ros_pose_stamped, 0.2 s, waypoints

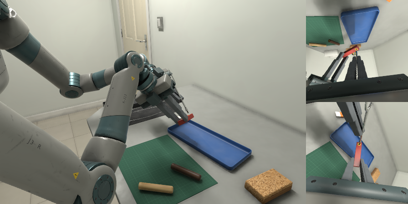R 599 33 131, 61 -10 -79, 62 -55 55, 21. L 638 126 162, 31 -87 -40, 95 32 2, 4. Camera 320 -512 476, 29 86 -41, 94 -34 -6
right_pose: {position: {x: 0.5994, y: 0.0331, z: 0.1310}, orientation: {x: 0.842, y: 0.431, z: 0.261, w: 0.194}}
right_gripper: {position: 0.0208}
left_pose: {position: {x: 0.6380, y: 0.1262, z: 0.1617}, orientation: {x: 0.492, y: 0.676, z: -0.311, w: 0.453}}
left_gripper: {position: 0.0045}

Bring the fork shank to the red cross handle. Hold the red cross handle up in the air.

right_pose: {position: {x: 0.5992, y: 0.0331, z: 0.1311}, orientation: {x: 0.841, y: 0.431, z: 0.261, w: 0.194}}
right_gripper: {position: 0.0000}
left_pose: {position: {x: 0.6381, y: 0.1253, z: 0.1606}, orientation: {x: 0.491, y: 0.676, z: -0.312, w: 0.453}}
left_gripper: {position: 0.0000}
